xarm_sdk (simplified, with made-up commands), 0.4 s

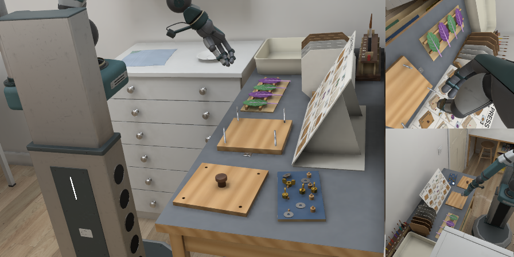R 190 -418 237, -41 -50 -76, 91 -27 -32, 12, tips 15 33 124, 21 60 125, 4 61 125. Base. Camera -1162 -835 711, 83 34 -44, 32 -94 -12
arm.set_servo_cartesian([190.1, -417.7, 237.0, -157.5, 34.6, 86.8])
arm.set_gripper_position(109)
arm.move_thumb(14.7, 33.2, 124.0)
arm.move_index(20.8, 60.5, 125.4)
arm.move_middle(4.1, 60.7, 125.2)
base.move(0.0, 0.0, 0.0)

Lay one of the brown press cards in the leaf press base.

arm.set_servo_cartesian([192.1, -417.6, 236.3, -157.2, 34.6, 86.9])
arm.set_gripper_position(108)
arm.move_thumb(14.7, 33.1, 124.1)
arm.move_index(20.9, 60.7, 124.8)
arm.move_middle(4.1, 60.5, 125.1)
base.move(22.3, 0.0, -0.9)
